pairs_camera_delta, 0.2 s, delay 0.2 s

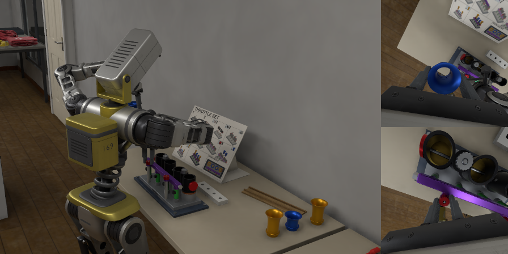R -191 155 1974, -3 95 32, 91 15 -38, 24. L -267 -99 2046, 9 89 45, 76 23 -61, 65. Base. Camera 931, 2 -95 -33

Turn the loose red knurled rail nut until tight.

R: position x=+0 y=+0 z=+0 rotation rx=+0.0 ry=+1.2 rz=+0.4 grip=+14 | L: grip=-10 | base forward=+0 left=+0 turn_left=+0.0
